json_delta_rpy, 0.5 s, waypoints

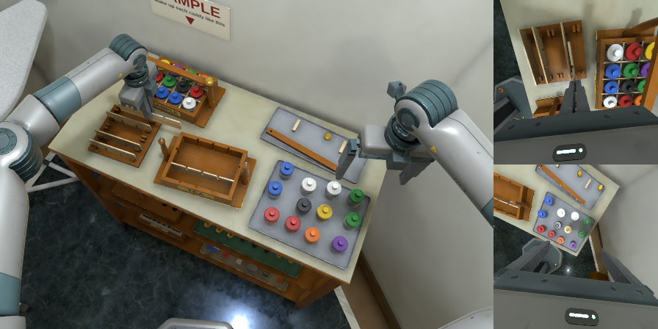R 537 -408 321, 0 0 -100, 0 -100 0, 128. L 788 159 99, 1 0 -100, 97 -26 0, 3. Base. Camera 175 -137 1087, 43 0 -90, 7 -100 3

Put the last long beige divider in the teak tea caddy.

{"right": {"position": {"x": 0.3, "y": -0.4, "z": -0.3}}, "left": {"position": {"x": -105.6, "y": -179.0, "z": 1.3}, "rotation": {"roll": -0.1, "pitch": 0.4, "yaw": 1.8}, "grip": 0.00}}
